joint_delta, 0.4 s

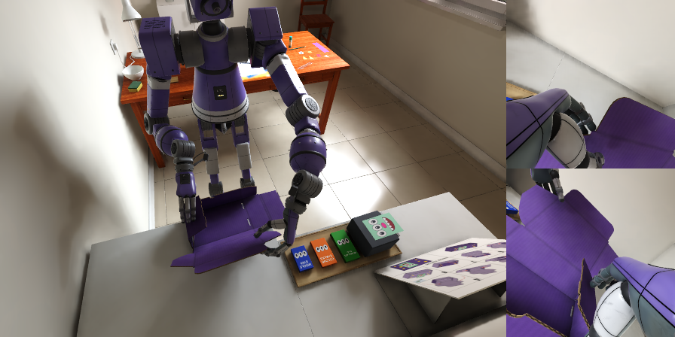R joints 13 21 -20 118 -13 -57 29, 467 -171 889, 36 -12 -93, 93 6 35, 96, tips 16 -9 123, 21 98 126, 4 107 125, -13 107 122. L joints 75 19 -59 45 90 -42 53, 673 44 958, 0 -90 -44, -84 -24 48, 33, tips 15 -23 124, 21 -71 125, 4 -71 125, -12 -72 122. Torso joints 504. Base. Camera 979 -36 1644, -66 12 -75, 19 98 -1

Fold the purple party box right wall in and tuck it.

R501500499496501499499498t500501500i501497501m500500500r500500500 L496489497498491509508501t500500500i500500500m500499500 B500500500
